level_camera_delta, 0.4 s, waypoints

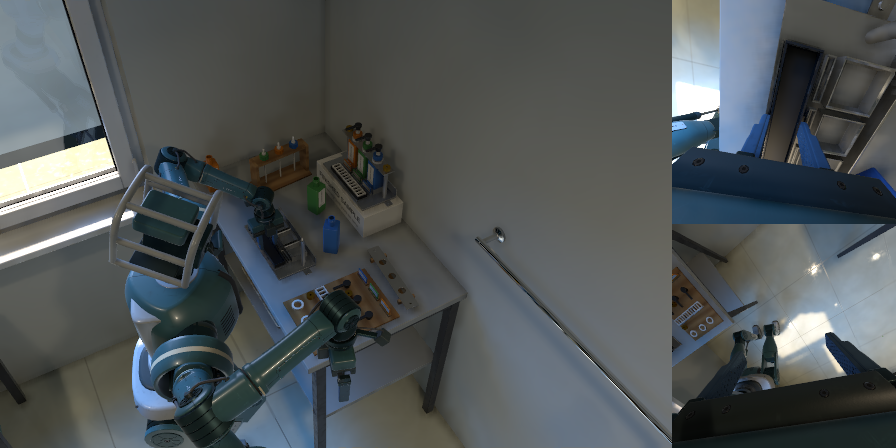R 17 1168 702, 0 100 0, 16 0 -99, 110. L -215 1606 1453, 0 100 -1, 87 0 49, 39. Base. Camera 1640, 1 72 69, 100 -1 0

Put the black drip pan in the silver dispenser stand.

R500500500 L500502500500499500496 B500500500
